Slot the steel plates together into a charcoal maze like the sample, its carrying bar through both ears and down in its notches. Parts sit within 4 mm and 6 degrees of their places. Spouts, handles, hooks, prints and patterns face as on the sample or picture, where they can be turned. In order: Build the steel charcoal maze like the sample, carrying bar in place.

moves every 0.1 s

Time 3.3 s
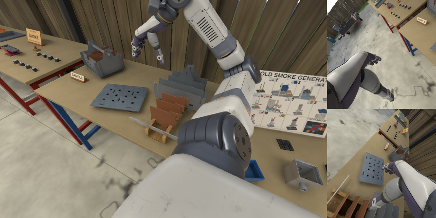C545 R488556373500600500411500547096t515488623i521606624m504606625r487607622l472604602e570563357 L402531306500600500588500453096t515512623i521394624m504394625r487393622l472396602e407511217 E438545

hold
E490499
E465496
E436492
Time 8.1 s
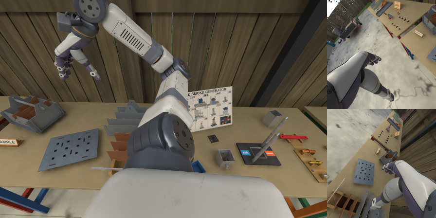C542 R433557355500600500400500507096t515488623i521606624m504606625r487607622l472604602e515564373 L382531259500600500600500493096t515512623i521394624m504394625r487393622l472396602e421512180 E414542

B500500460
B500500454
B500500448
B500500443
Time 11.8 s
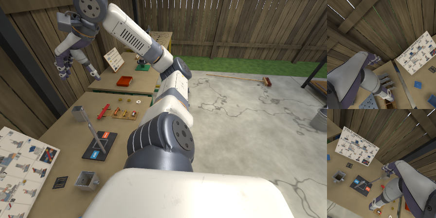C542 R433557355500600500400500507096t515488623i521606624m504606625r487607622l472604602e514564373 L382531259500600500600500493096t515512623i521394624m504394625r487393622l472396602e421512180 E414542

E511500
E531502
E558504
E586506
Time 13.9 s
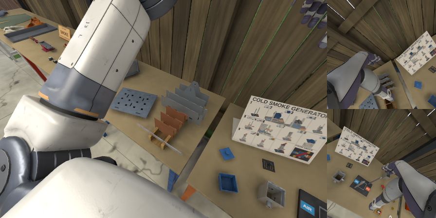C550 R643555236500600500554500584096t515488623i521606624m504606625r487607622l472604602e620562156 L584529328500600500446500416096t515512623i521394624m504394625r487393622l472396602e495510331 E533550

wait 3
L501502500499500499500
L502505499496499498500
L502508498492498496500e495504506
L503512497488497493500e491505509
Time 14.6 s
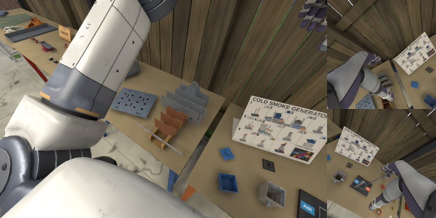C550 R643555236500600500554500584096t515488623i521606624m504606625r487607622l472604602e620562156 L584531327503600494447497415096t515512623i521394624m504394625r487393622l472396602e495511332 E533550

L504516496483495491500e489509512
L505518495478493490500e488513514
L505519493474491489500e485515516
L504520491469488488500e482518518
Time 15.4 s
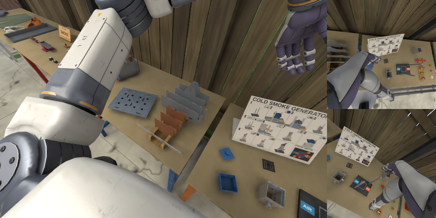C550 R643555236500600500554500584096t515488623i521606624m504606625r487607622l472604602e620562156 L589543318545557431467439428096t515512623i521394624m504394625r487393622l472396602e480525345 E533550

L496507498446474496500e468530517
L494505504442471499500e466530515
L491504512438469502500e462532513
L488505520435469505500e460532510
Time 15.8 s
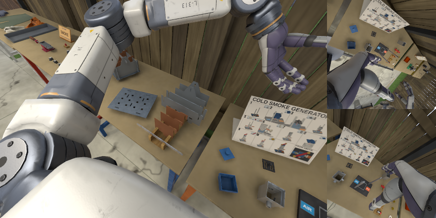C550 R643555236500600500554500584096t515488623i521606624m504606625r487607622l472604602e620562156 L588543319576496435484402487096t515512623i521394624m504394625r487393622l472396602e466537352 E533550

L486509528433469508500e461529506
L483515536431469510500
L480522541430469511500
L476530544430469512500
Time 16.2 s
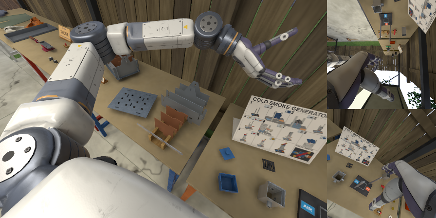C550 R643554236500600500554500584096t515488623i521606624m504606625r487607622l472604602e620562156 L582548335596471497481431570096t515512623i521394624m504394625r487393622l472396602e450549353 E533550

L472538543431470512500
L468545541431470512500
L465550537434471511500
L461554532437471509500
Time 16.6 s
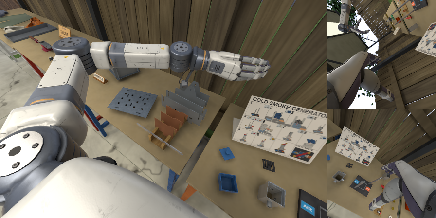C550 R643554236500600500554500584096t515488623i521606624m504606625r487607622l472604602e620562156 L568567355586513549449510586096t515512623i521394624m504394625r487393622l472396602e434557350 E533550

L459556525441471508500
L458555518446472508500
L458553512450473507500e473505487
L460549506456475506500
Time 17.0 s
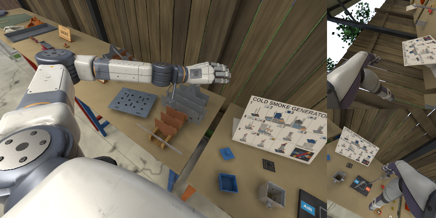C550 R643554236500600500554500584096t515488623i521606624m504606625r487607622l472604602e620562156 L550593363560563548420553530096t515512623i521394624m504394625r487393622l472396602e420563344 E533550

L463543502462477505500
L467537499468479505500
L470532497473482505500
L476525496479485504500
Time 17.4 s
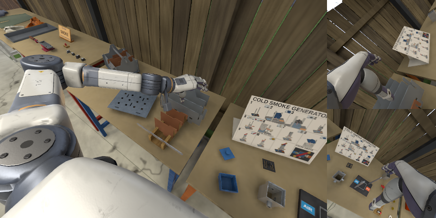C550 R643554236500600500554500584096t515488623i521606624m504606625r487607622l472604602e620562156 L534610362543586527416549478096t515512623i521394624m504394625r487393622l472396602e412564340 E533550

L482518496485489503500
L489511497491493502500
L495505499496497501500
hold
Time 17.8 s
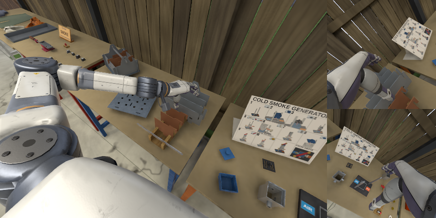C550 R643554236500600500554500584096t515488623i521606624m504606625r487607622l472604602e620562156 L529615361538591518418542461096t515512623i521394624m504394625r487393622l472396602e409565338 E533550

hold
Lt500499500i500501500m500501500r500501500l500501500
L500501501500499501500t500489501i500512501m500512500r500512500l500509505
L500503502t500488501i500514501
L500505505499498502500t500486501i500513500m500512500r500512500
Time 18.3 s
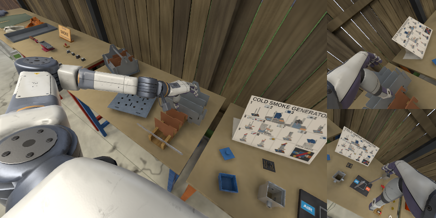C550 R643554236500600500554500584096t515488623i521606624m504606625r487607622l472604602e620562156 L529616361537591518418542460084t515503624i521405625m504403625r488403622l472402606e410565338 E533550

L500508507498497503500t500487500i500512500m500512500r500512500l501510503e506498504
L501510509498495504500t500488500i500512500m500512500r500512500l501511502e509498506
L501510510498495504500t500488500i500512500m500512500r500512500l500513501
L500512511498495504500t500489500i500512500m500512500r500512500l500509500
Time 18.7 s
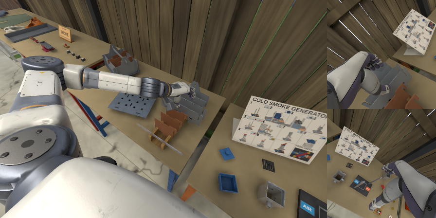C550 R643555236500600500554500584096t515488623i521606624m504606625r487607622l472604602e620562156 L529620364532593518419536454054t515488624i521420625m504418625r488417622l473417610e413565340 E533550

L500512511498494504500t500490500i500512500m500512500r500512500l500510500
L500512511498494504500t500491500i500511500m500512500r500512500l500511500
L501511511498495504500t500491500i500505500m500505500r500505500l500510500
L500511511497495504500t500497500i500504500m500505500r500505500l500504500
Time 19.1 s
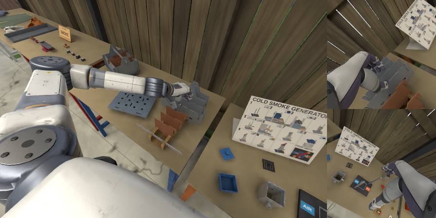C550 R643555236500600500554500584096t515488623i521606624m504606625r487607622l472604602e620562156 L528625369525595517421530447029t515476625i521434625m504432625r488431622l473430610e416566342 E533550

L500512511497494504500t500496500m500504500r500503500l500503500
L500511511498494504500t500497499m500502499r500503500
L501512510497495504500t501488497i500506498m500503499
L501512511497495504500t500497499i500502499m500501499
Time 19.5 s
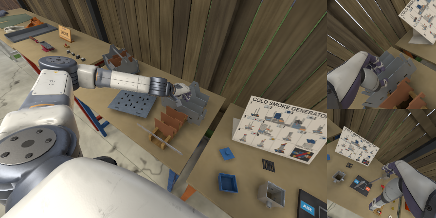C550 R643555236500600500554500584096t515488623i521606624m504606625r487607622l472604602e620562156 L528630373518597514424523440019t515470624i521437625m504435625r488434622l472433610e421567344 E533550

L500512511497495504500t500493499i500504499m500503500
L500512511497495504500t499504502i500496501m500499501
L500511511497494504500m500499501
L500511511497494504500
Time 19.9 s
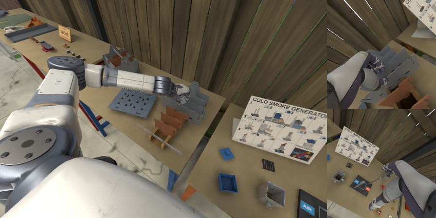C550 R643555236500600500554500584096t515488623i521606624m504606625r487607622l472604602e620562156 L528635378512599511428516433018t515469624i521436625m504436625r488434622l472433610e425569346 E533550

L500512511497495504500t500502500
L500512511497495503500
L500512511497495503500
L500515509497495503500
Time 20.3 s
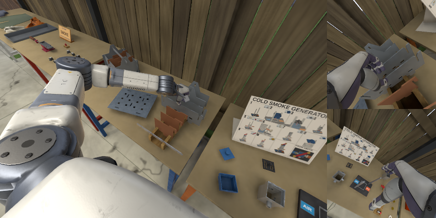C550 R643555236500600500554500584096t515488623i521606624m504606625r487607622l472604602e620562156 L528640382506600507432509427021t515471624i521435625m504435625r488434622l472433610e430570347 E533550

L500519508498496503500e511504503
L500523505499497502500e510506502
L500524504
L500523501
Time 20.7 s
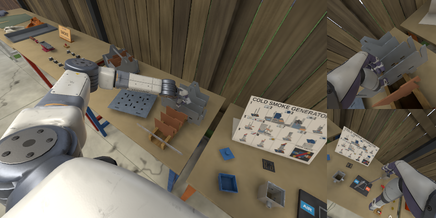C550 R643555236500600500554500584096t515488623i521606624m504606625r487607622l472604602e620562156 L528649385503600505435506424021t515471624i521435625m504435625r488434622l472433610e434573348 E533550

L500519500499500500500
L500512500
L500508500
hold
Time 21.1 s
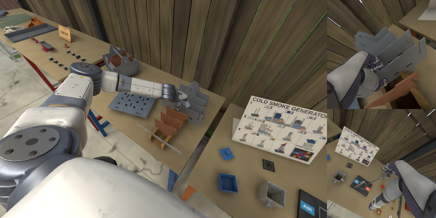C550 R643555236500600500554500584096t515488623i521606624m504606625r487607622l472604602e620562156 L528655385503600504435505424021t515471624i521435625m504435625r488434622l472433610e435576348 E533550

hold
hold
L500500501t500495500i500504500m500505500r500505500l500506500
L500501501
Lt500495500i500504500m500505500r500506500l500506500
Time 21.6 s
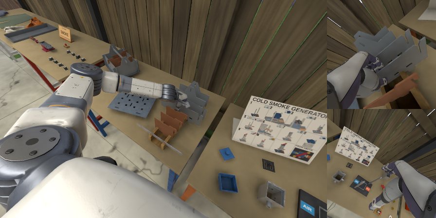C550 R643555236500600500554500584096t515488623i521606624m504606625r487607622l472604602e620562156 L528655385503600504435505424014t515468624i521438625m504439626r488438622l472437610e435576348 E533550

Lt500496500i500504500m500505500r500506500l500506500
Lt500496500i500504500m500505500r500505500l500506500
Lt500496500i500505500m500506500r500506500l500506500
Lt500496500i500505500m500506500r500506500
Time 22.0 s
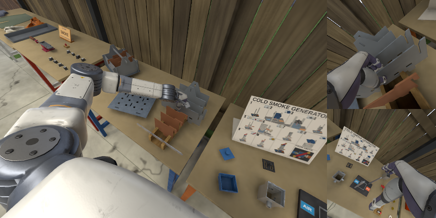C550 R643555236500600500554500584096t515488623i521606624m504606625r487607622l472604602e620562156 L528656385503600504435505424004t515463624i521443625m504445626r487445622l472445610e435576348 E533550

Lt500495500i500505500
Lt500500499i500505500m500501499
Lt500495498i500501499m500502498r500504500l500504500
L500497500t501490496i500503498m500503498
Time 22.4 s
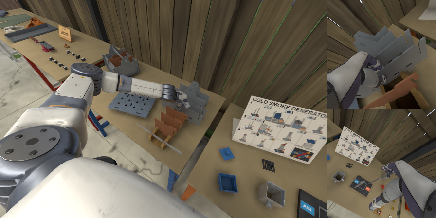C550 R643555236500600500554500584096t515488623i521606624m504606625r487607622l472604602e620562156 L528656385503600504435505424000t515463624i521447626m504448625r487449622l472447610e435576348 E533550

L500493500t502484494i499505497m500504498r500503499
L500492500r501504498
Lt501485495
Lt501486495r501505498
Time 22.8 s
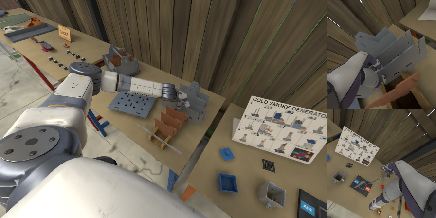C550 R643555236500600500554500584096t515488623i521606624m504606625r487607622l472604602e620562156 L527654384503600504435505424000t515461624i520447625m504448625r487450623l472450610e435575347 E533550

hold
hold
L501494500t502483493i500507497m501505498
L500489500t502482493l501501499
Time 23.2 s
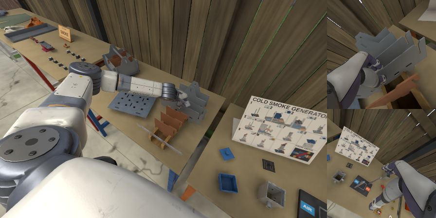C550 R643555236500600500554500584096t515488623i521606624m504606625r487607622l472604602e620562156 L528653385503600504435505424000t515461624i521447625m504448625r487450623l472450610e435575348 E533550

L500481500
L500471499
L500465499m500504498e494483502
L499462500e494481502
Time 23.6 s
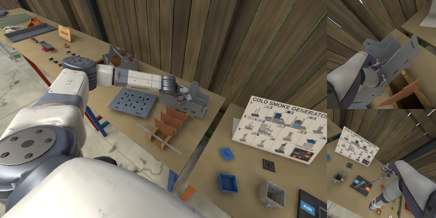C550 R643555236500600500554500584096t515488623i521606624m504606625r487607622l472604602e620562156 L528642385503600504435505424000t516460624i521445625m504449625r488453621l472451609e433570348 E533550

L497462500t500483493i499510496r500501499e491483500
L492463501500499500500e487483498
L482466501500498500500e481483495
L472469502500498500500e473483491
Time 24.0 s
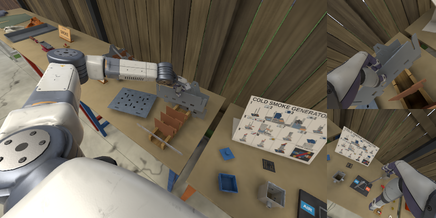C550 R643555236500600500554500584096t515488623i521606624m504606625r487607622l472604602e620562156 L522628385503600504437505423000t516460624i520445625m504449625r487452621l473451609e427563347 E533550

L460472504501497500500
L452476505501497500500
L447480506500496500500
L447485505500496500500
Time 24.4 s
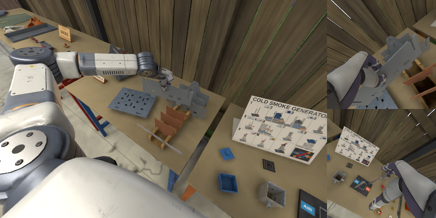C550 R643555236500600500554500584096t515488623i521606624m504606625r487607622l472604602e620562156 L503619388503600505441506420000t516460624i520445625m504449625r487452621l473451609e411558339 E533550

L447490505500496500500
L445495506500496500500
L446500506500496500500t499484494r501502499
L447505506500496500500
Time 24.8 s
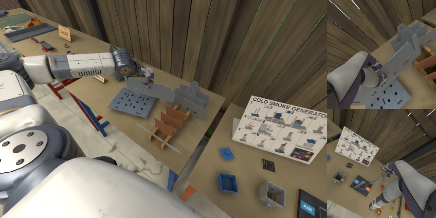C550 R643555236500600500554500584096t515488623i521606624m504606625r487607622l472604602e620562156 L480618390503600506445506417000t516460624i520445625m504449625r487452621l473451609e396557327 E533550

L446510506500496500500
L447514506500496500500
L449518505500497500500
L451522505501497501500
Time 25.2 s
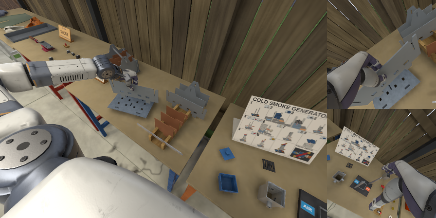C550 R643555236500600500554500584096t515488623i521606624m504606625r487607622l472604602e620562156 L458625392503600506450506414000t515460624i520445625m504449625r488452621l473451609e387555316 E533550

L456526504501497501500
L461529504500497500500
L470531503500497500500
L481530502
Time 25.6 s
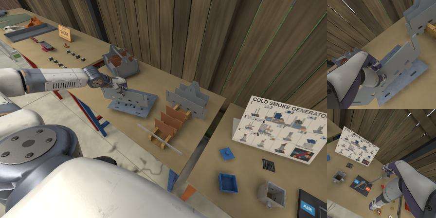C550 R643555236500600500554500584096t515488623i521606624m504606625r487607622l472604602e620562156 L444639394502600506453506412000t515460624i520445625m504449625r488452621l473451609e385554312 E533550

L492526500
L497521500
L500513499
L501506499
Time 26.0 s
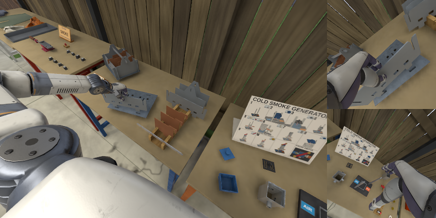C550 R643555236500600500554500584096t515488623i521606624m504606625r487607622l472604602e620562156 L442647394502600506453506412000t515460624i520445625m504449625r488452621l473451609e387556315 E533550

hold
hold
hold
hold
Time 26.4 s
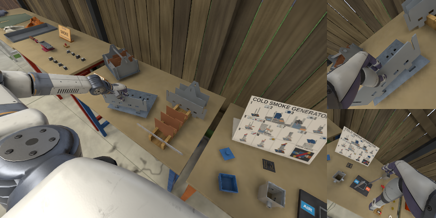C550 R643555236500600500554500584096t515488623i521606624m504606625r487607622l472604602e620562156 L442647394502600506453506412000t515460624i520445625m504449625r488452621l473451609e387556315 E533550

hold
hold
hold
hold
L500498499500501499500
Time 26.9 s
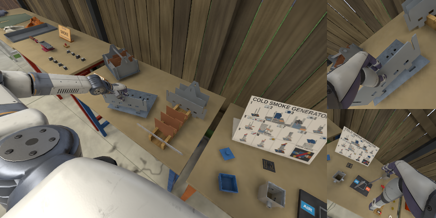C550 R643555236500600500554500584096t515488623i521606624m504606625r487607622l472604602e620562156 L442647394502600506453507412000t515460624i520445625m504449625r488452621l473451609e387556315 E533550

L500499499500503499500t498484493r500501500
L500500499500505499500
L500501499500505498500
L500501499500504498500
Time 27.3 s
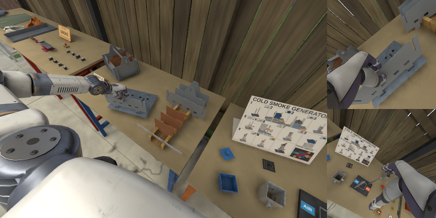C550 R643555236500600500554500584096t515488623i521606624m504606625r487607622l472604602e620562156 L442648394505600506448508415000t515460624i520445625m504448625r487452622l473451609e387556315 E533550

L500502499
L500503499
L500504499
L500504500
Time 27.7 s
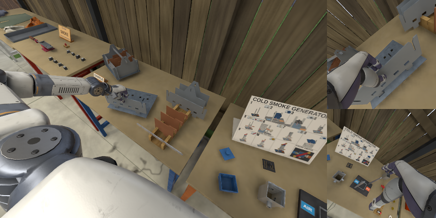C550 R643555236500600500554500584096t515488623i521606624m504606625r487607622l472604602e620562156 L442651394506600506447508416000t515460624i520445625m504448625r487452622l473451609e388557316 E533550

L500503500
L500503499
L500504499
L501504499
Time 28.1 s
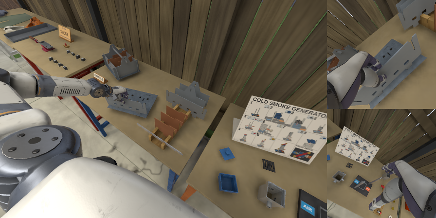C550 R643555236500600500554500584096t515488623i521606624m504606625r487607622l472604602e620562156 L442653394505600506447508416000t515460624i520445625m504448625r487452622l473451609e389557317 E533550

L501503500
L500503500
L500503499
L500502499
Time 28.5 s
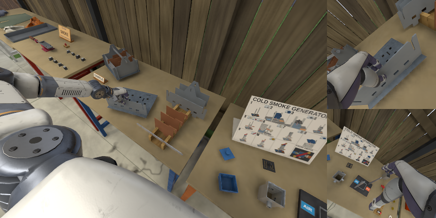C550 R643555236500600500554500584096t515488623i521606624m504606625r487607622l472604602e620562156 L442655394506600506447508416000t515460624i520445625m504448625r487452622l473451609e389558318 E533550

L500500499
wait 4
L500499499
hold
hold
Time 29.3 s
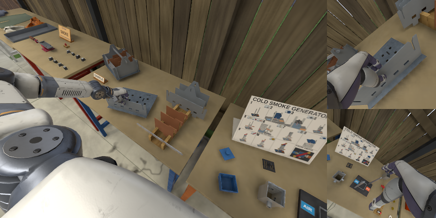C550 R643555236500600500554500584096t515488623i521606624m504606625r487607622l472604602e620562156 L442656394505600506447508416000t515460624i520445625m504448625r487452622l473451609e390558319 E533550

L500501499t499492497i500505498m500502499
Lt500500501i500501500m500501500r500500501
L500501499t500502500i500498500m500498500r500498500l500498500
Lt500504500i500496500m500495500r500495500l499495500
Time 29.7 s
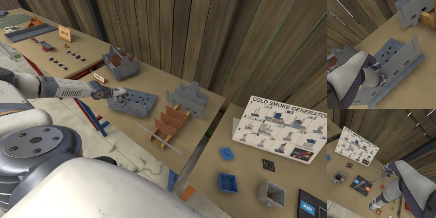C550 R643555236500600500554500584096t515488623i521606624m504606625r487607622l472604602e620562156 L442656394506600506447508416002t515462625i520444625m504447625r487451622l473450609e390558319 E533550

L500498500t500508499i500491500m500491499r500488499l499487501
L500492500t500508500i500491500m500490500l500487500
L500483500t500505500i500496500r500492500
L500476499r500494500l501495500
